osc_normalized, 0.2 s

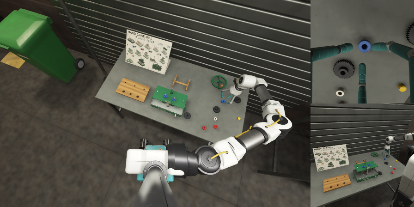R 505 -586 71, -1 0 -100, -55 -84 0, 41, tips 0 -27 199, 23 14 199, -24 14 200. Base. Camera 34 -11 1144, 36 2 -93, 3 -100 -1

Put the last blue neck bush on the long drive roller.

[0.000, -0.004, -0.016, 0.000, 0.000, 0.000, 0.53, 0.000, 0.000, 0.000, 0.000, 0.000, 0.000, 0.000, 0.000, 0.000, 0.000, 0.000, 0.000]
